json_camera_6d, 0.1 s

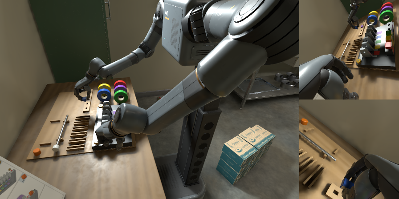R -392 -9 1013, -2 83 56, -98 8 -16, 17, tips 16 30 123, 25 63 125, 6 65 123, -13 40 62. L -134 167 623, -2 83 56, 81 34 -47, 32, tips 17 -22 123, 26 -71 125, 6 -72 125, -13 -41 67. Base. Camera 673, 2 -83 -56
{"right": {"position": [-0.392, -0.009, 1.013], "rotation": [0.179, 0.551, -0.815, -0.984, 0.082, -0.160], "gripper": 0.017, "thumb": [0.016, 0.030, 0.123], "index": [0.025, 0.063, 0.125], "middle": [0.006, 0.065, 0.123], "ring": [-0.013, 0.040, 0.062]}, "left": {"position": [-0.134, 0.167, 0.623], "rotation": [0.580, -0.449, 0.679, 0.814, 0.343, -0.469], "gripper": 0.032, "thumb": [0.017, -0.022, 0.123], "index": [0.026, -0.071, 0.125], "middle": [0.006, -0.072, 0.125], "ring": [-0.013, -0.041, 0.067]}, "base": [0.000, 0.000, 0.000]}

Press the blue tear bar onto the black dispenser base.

{"right": {"position": [-0.357, -0.031, 0.986], "rotation": [0.176, 0.552, -0.815, -0.984, 0.082, -0.156], "gripper": 0.002, "thumb": [0.021, 0.064, 0.107], "index": [0.023, 0.043, 0.117], "middle": [0.006, 0.049, 0.116], "ring": [-0.013, 0.040, 0.060]}, "left": {"position": [-0.134, 0.167, 0.623], "rotation": [0.580, -0.448, 0.680, 0.814, 0.343, -0.469], "gripper": 0.033, "thumb": [0.017, -0.022, 0.123], "index": [0.026, -0.071, 0.125], "middle": [0.006, -0.071, 0.125], "ring": [-0.013, -0.041, 0.067]}, "base": [0.000, 0.000, 0.000]}
